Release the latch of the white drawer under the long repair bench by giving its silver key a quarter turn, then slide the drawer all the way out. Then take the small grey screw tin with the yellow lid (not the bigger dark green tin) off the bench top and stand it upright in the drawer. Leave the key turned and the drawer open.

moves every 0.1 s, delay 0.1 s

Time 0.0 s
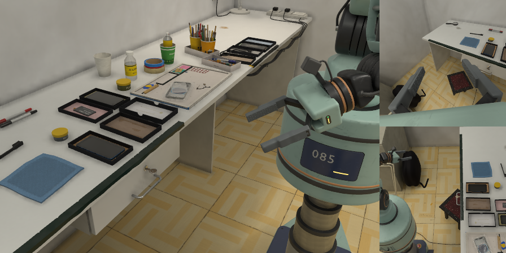C529 R525575384410542492486489598080e582461419

hold
R498504504502500500500
R494512511506501500500
R488524521512502500500
R482535530517502501500
R478543537521503501500
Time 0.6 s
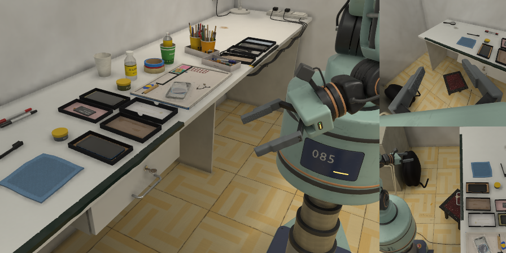C529 R523581389410543497487481597080e580463416

R477546541523503501496
R476547542524503500500
R477547542524503500487
R476547542523503501500
R477546542523504501488
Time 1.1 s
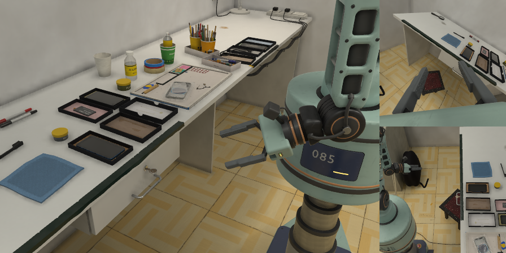C529 R512601406410540515491449585063e566480400

R477546542523503501500
R477545542524503501488e468565475
R477546541524503501500
R476545540524503501491
R477545540523504500500
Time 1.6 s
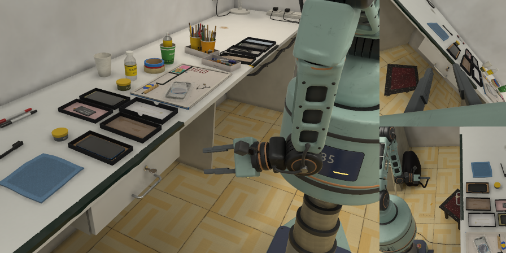C529 R501623426410529534496420559029e549514386

R477544541523504500500
R477545541523504500500
R477545540524503501500e481574500
R478544539524503501500
R478543538523503501500
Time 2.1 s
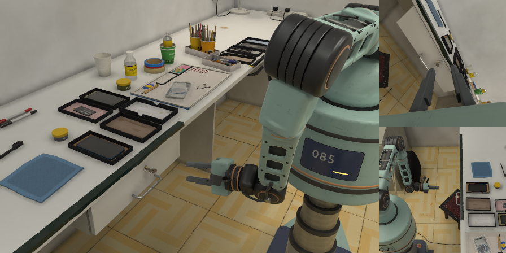C529 R492641442412515545499405531030e542539383

R479539536521502500500
R481535532519502500500
R481526527514502500500
R481517521509501500500e490528515
R482508515
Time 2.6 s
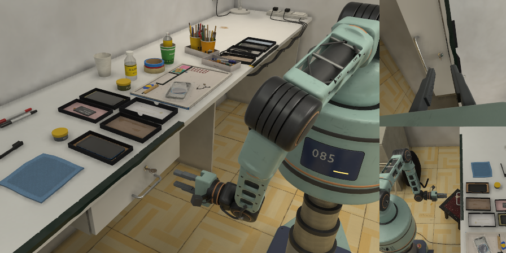C529 R482657457414500551500400501030e537570389

R485503511
R490500507500500500500
hold
hold
hold
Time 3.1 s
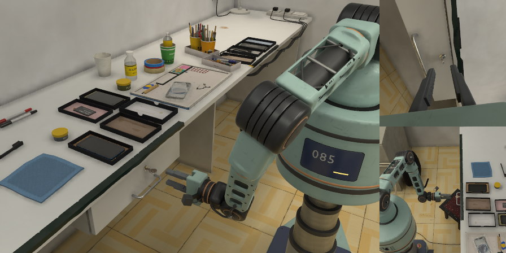C529 R478658460414500551500400500030e535571392

R500500500
R500500501500500500494
R495500505
R488499509
R478499512500500500500
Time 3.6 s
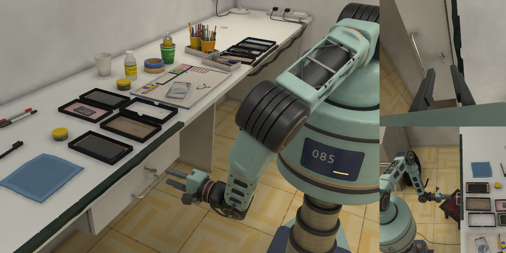C529 R477658461414500551500400500030e535572392

R472499514
R473499516
R476499513
R481500510e490499511
R484500509
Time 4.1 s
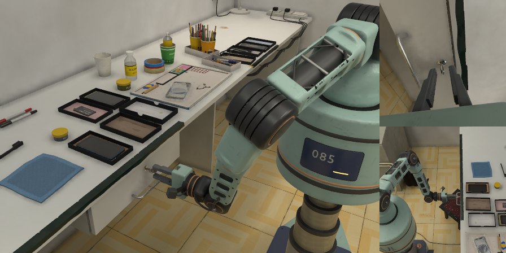C529 R466657468414500551500400500024e530573398

R489500507
hold
hold
R500499501500500500476
hold
hold
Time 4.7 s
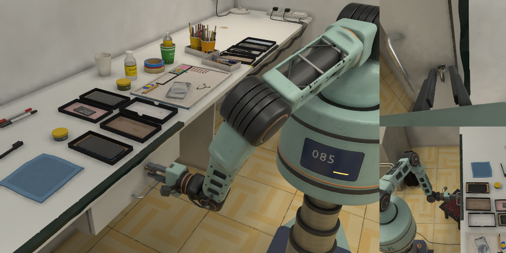C529 R463658469414500551500400500024e528573400

hold
hold
hold
hold
hold
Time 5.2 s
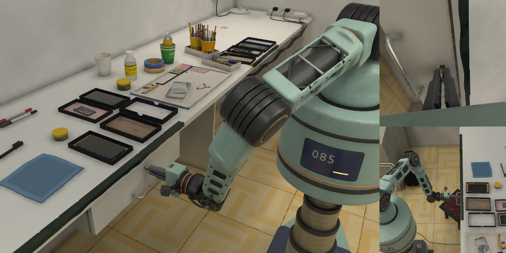C529 R463658469414499551501400499005e528573400

hold
R500500500498500500500
R500500499489500505500
R500500499479500511500
R500500499466500518500e489491511
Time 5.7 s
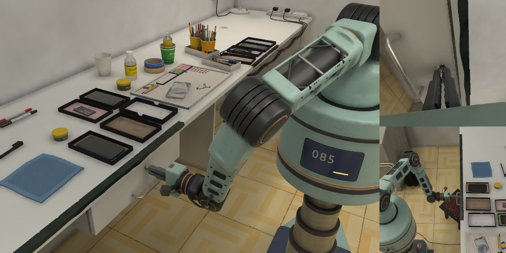C529 R463658469414499551504400505005e528573400

R500500499459500523500
R500500499452500527500
R500499498450500528500e485489517
R500499498449500529500
R500499498450499528500e483489522
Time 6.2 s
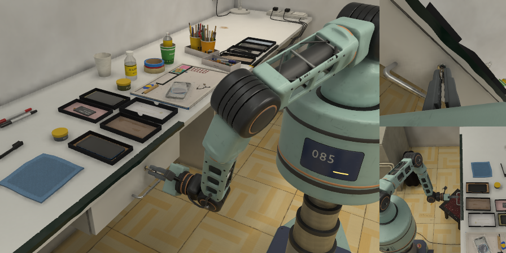C529 R463658470414499552534424555005e523571405

R499499498453499526500
R499498498458499523500
R499498498467499519500
R499498498475499514500
R500498498485499509500
